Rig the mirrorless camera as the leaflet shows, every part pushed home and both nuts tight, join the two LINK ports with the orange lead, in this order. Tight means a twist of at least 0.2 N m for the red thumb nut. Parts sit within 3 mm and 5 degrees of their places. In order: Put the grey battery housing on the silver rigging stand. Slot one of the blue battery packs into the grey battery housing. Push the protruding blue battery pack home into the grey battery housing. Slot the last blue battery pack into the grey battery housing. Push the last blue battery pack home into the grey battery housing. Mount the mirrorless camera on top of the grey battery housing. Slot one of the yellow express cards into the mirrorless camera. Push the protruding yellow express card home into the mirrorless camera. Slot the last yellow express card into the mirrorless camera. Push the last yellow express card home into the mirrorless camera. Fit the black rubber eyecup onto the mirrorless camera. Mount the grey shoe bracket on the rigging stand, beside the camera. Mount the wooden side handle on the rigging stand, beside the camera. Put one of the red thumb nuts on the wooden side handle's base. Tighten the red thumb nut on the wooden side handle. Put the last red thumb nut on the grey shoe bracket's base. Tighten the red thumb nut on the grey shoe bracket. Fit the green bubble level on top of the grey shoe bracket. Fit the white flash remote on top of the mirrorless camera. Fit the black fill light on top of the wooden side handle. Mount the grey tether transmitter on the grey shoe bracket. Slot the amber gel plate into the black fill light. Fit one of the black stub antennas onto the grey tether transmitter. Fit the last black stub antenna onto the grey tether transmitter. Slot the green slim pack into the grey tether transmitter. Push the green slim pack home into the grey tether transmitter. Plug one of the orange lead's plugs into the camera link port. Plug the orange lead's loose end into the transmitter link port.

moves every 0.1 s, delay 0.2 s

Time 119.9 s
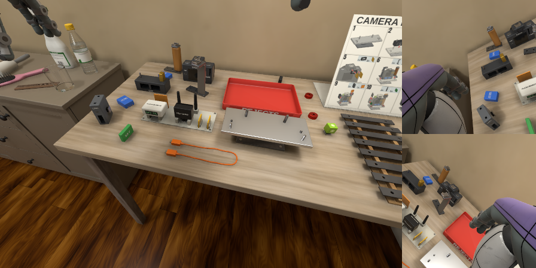C545 R523502317500600500497500600096t515488623i521606624m504606625r487607622e591487281 L428520332500600500503500400096t515512623i521394624m504394625r487393622e387515262 E499546

hold
R500497499e497504506 L500497500e501503504
R500489499e492507515 L500489499e506505511
R500481500e488505519 L500481499e509503515
R500477500e489496514 L500476500e511498516
R500478500e494487506 L500477500500500500500e512496514
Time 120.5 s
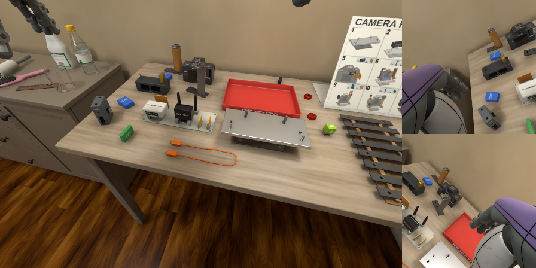C545 R524501317500600500497500600096t515488623i521606624m504606625r487607622e588492286 L428519332500600500503500400096t515512623i521394624m504394625r487393622e389519266 E499546

R500482500e498485500 L500483501e511497512
R500491501e500491500 Le510503511
hold
R500501501
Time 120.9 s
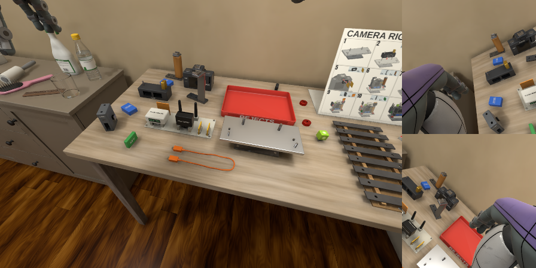C545 R524501319500600500497500600096t515488623i521606624m504606625r487607622e587495289 L428520334500600500503500400096t515512623i521394624m504394625r487393622e393527273 E499546

hold
hold
hold
E488498
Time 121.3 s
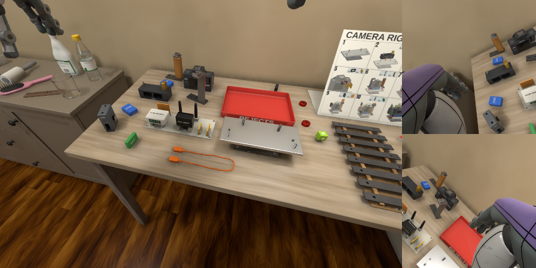C545 R524502319500600500497500600096t515488623i521606624m504606625r487607622e587495289 L428520334500600500503500400096t515512623i521394624m504394625r487393622e394527274 E499546

E465494
E441491
E432489
E445491
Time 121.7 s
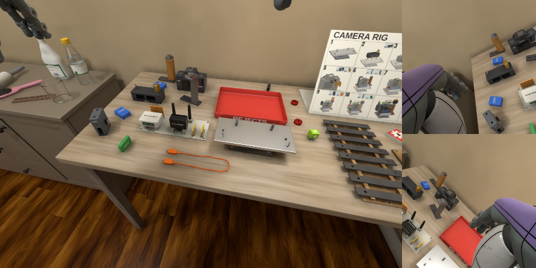C544 R514502321500600500487500599096t515488623i521606624m504606625r487607622e580496298 L417520326500600500513500401096t515512623i521394624m504394625r487393622e390528262 E493545

hold
hold
hold
hold
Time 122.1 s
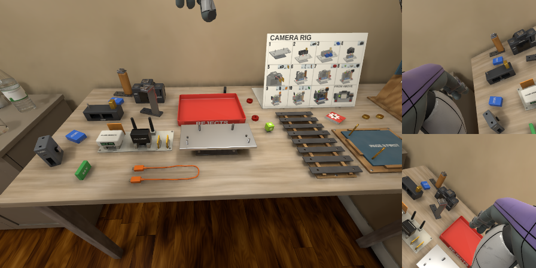C542 R498503321500600500468500595096t515488623i521606624m504606625r487607622e567496311 L401521308500600500532500405096t515512623i521394624m504394625r487393622e386528240 E482543

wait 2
R510504500500496500500e515503497
R521509501500491500500e532505492
R534514501500486500500e550510485
R541517501500482500500e556519482
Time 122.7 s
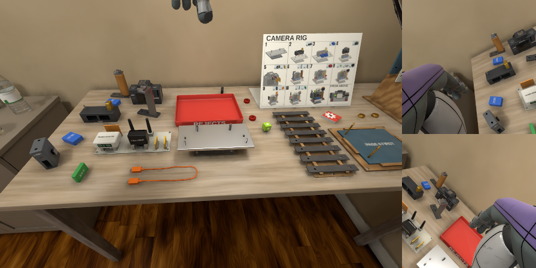C542 R500504321500600500464500593096t515488623i521606624m504606625r487607622e573497310 L401521307500600500532500405096t515512623i521394624m504394625r487393622e387528239 E482543

R544519501500481500500
R545520501500481500500
R544519501500481500500
R545519501499480500500
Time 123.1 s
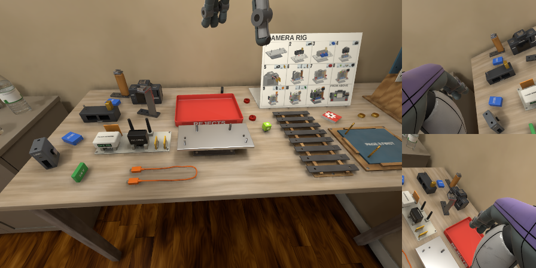C542 R516511322500600500442500582096t515488623i521606624m504606625r487607622e595507302 L401521307500600500532500405096t515512623i521394624m504394625r487393622e386528239 E482543

R545519501499481500500
R544519501500482500500
R536516501500485500500
R524510501500489499500
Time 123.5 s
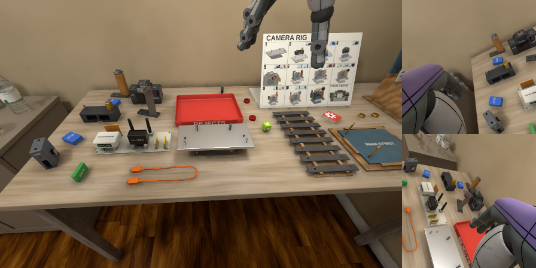C542 R535519322500600500422500563096t515488623i521606624m504606625r487607622e612518288 L401521307500600500532500405096t515512623i521394624m504394625r487393622e386528239 E482543

R512505501500494499500
hold
hold
hold
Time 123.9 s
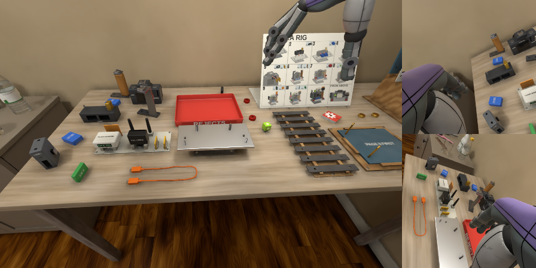C542 R544523322500600500414500551096t515488623i521606624m504606625r487607622e616521283 L401521307500600500532500405096t515512623i521394624m504394625r487393622e386528239 E482543

B502500495
B509501482
B517501463
B525501447
L500501503499500500500 B529501439
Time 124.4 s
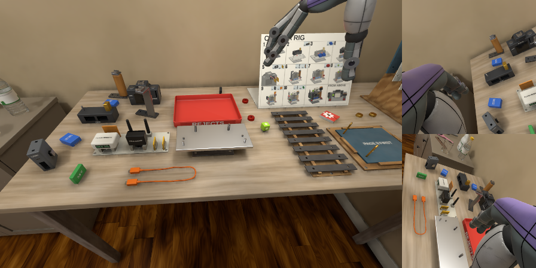C542 R544523323500600500414500552096t515488623i521606624m504606625r487607622e616521283 L401520307500600501532501405096t515512623i521394624m504394625r487393622e386528244 E482543

B530502438
L500500500 B526502445
B519501458
B510501478
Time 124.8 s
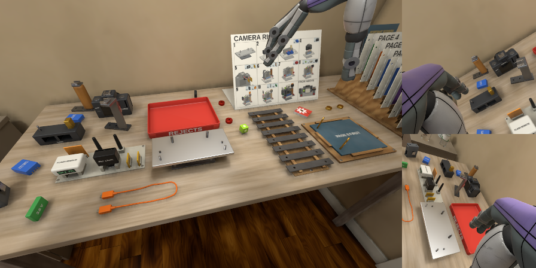C542 R544523322500600500414500552096t515488623i521606624m504606625r487607622e616520282 L401521307500600500532500405096t515512623i521394624m504394625r487393622e386528243 E482543

hold
hold
hold
hold
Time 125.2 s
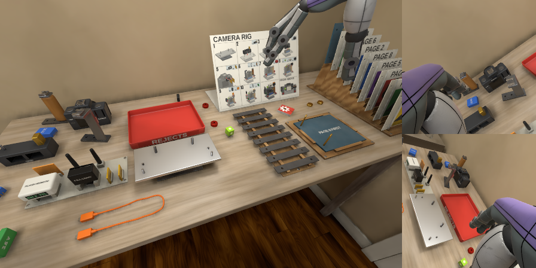C542 R544523323500600500414500552096t515488623i521606624m504606625r487607622e615521283 L401521307500600500532500405096t515512623i521394624m504394625r487393622e386528239 E482543

hold
hold
hold
L494509505t500497501i500503501m500504500r500504500e498501495
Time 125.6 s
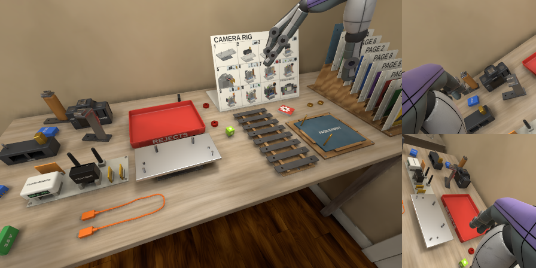C542 R544523322500600500414500552096t515488623i521606624m504606625r487607622e615521283 L401521307500600500532500405096t515512623i521394624m504394625r487393622e386528240 E482543

L488519511t500491501i500509501m500509500r500510500e495503488
L481530518t500488501i500511501m500512500r500512500e493501482
L477536521t500488500i500511500m500512500r500511500
L475538523t500494501i500502500m500502500r500505500
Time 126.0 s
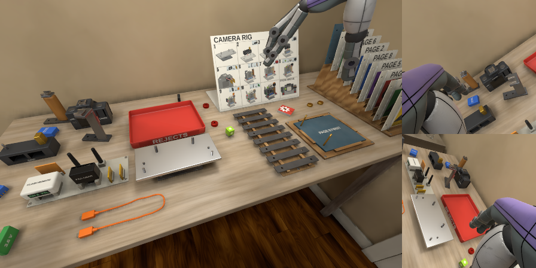C542 R544523322500600500414500552096t515488623i521606624m504606625r487607622e615520283 L398526310500600500532500405091t515506624i521401626m504400625r488400622e385528236 E482543

L475541524t501477500i500513501m500507500r500504500
L475540524t500496500i500502500m500501500
L475541524t501481498i500511500m500507499
L475539523t499510499i500496499m500499500
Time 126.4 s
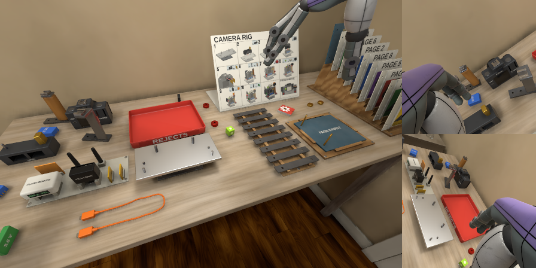C542 R544523322500600500414500552096t515488623i521606624m504606625r487607622e615520283 L387542320500600499532499405063t516489625i521412626m504409625r488408622e385534235 E482543

L475540524501501500500m500499500
L475539524t499513500
L475540524
L475539524
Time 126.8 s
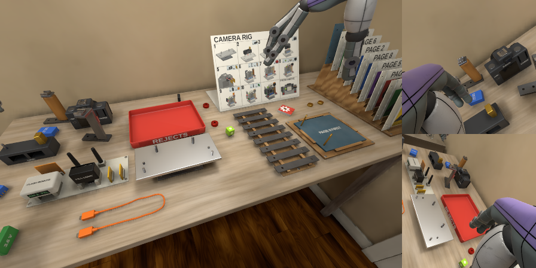C542 R544523322500600500414500552096t515488623i521606624m504606625r487607622e615520283 L377558329501600500531500405068t515493624i521411625m504410625r488409622e387540239 E482543

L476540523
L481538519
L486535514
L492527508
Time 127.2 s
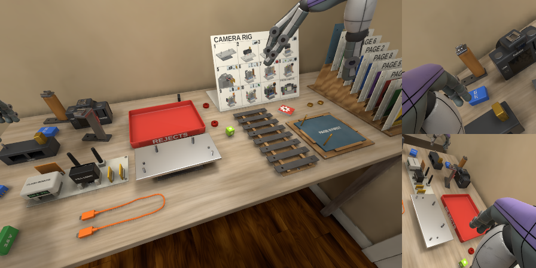C542 R544523322500600500414500552096t515488623i521606624m504606625r487607622e615520283 L367575339501600500531499405072t515496624i521410625m504409625r488409622e392544246 E482543

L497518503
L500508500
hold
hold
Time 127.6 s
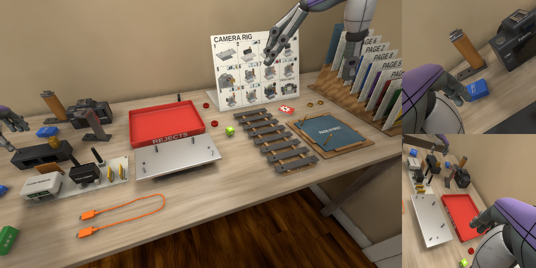C542 R544523322500600500414500552096t515488623i521606624m504606625r487607622e615520283 L364585341501600500531500405072t515496624i521410625m504409625r488409622e394547248 E482543

hold
L513497497
L527495493
L534494490
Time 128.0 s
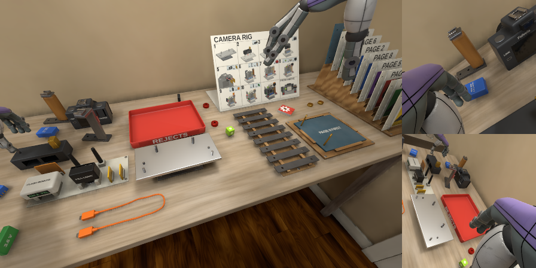C542 R544523322500600500414500552096t515488623i521606624m504606625r487607622e615520283 L365585341500600500531500405072t515496624i521410625m504409625r488409622e393547247 E482543

L531494491
L520496494
hold
L500500500499500500500
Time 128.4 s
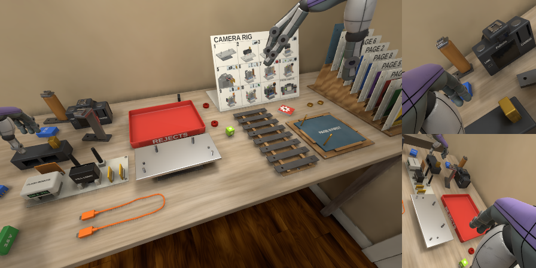C542 R544523322500600500414500552096t515488623i521606624m504606625r487607622e615520283 L377582338500600501531501405072t515496624i521410625m504409625r488409622e391550242 E482543

hold
hold
L500505500
L500511500
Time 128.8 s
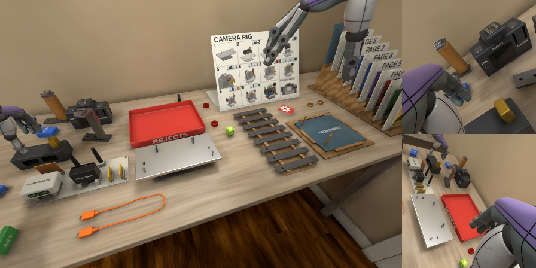C542 R544523322500600500414500552096t515488623i521606624m504606625r487607622e615520283 L378582338500600500531500405072t515496624i521410625m504409625r488409622e391550242 E482543

L500517500
L500519500
L500517500
L500515500
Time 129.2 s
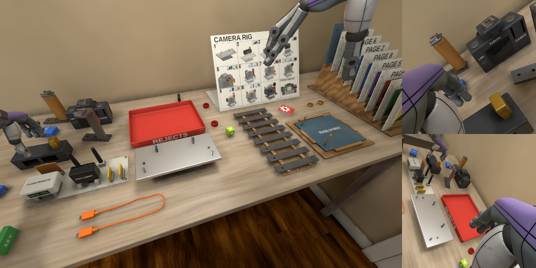C542 R544523322500600500414500552096t515488623i521606624m504606625r487607622e615520283 L377588338500600500531500405072t515496624i521410625m504409625r488409622e391552241 E482543

L500511500
L500508500
hold
hold
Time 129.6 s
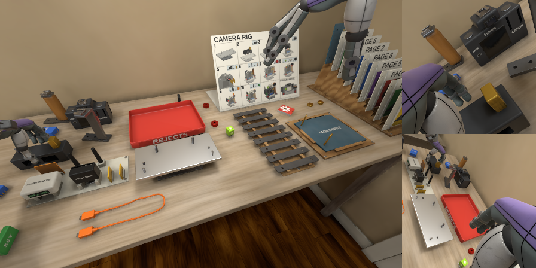C542 R544523322500600500414500552096t515488623i521606624m504606625r487607622e615520283 L377593338500600500531500405072t515496624i521410625m504409625r488409622e392554241 E482543

L500500500
hold
Lt500497500i500503500m500503500r500503500
Lt500495500i500505500m500505500r500505500
Lt500495500i500505500m500505500r500505500
Lt500495500i500505500m500505500r500505500
Lt500496500i500505500m500505500r500505500
